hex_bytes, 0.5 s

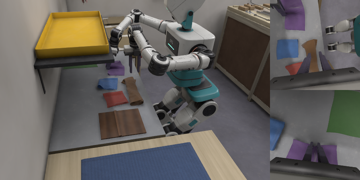R -191 739 1386, -27 96 -7, -25 0 97, 18. L 6 646 1170, 0 100 4, 98 0 20, 36. Base. Camera 756, 1 56 83, 100 -1 0

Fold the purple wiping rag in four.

8117FD7A9800800800C0C800800800800800800B86800800800
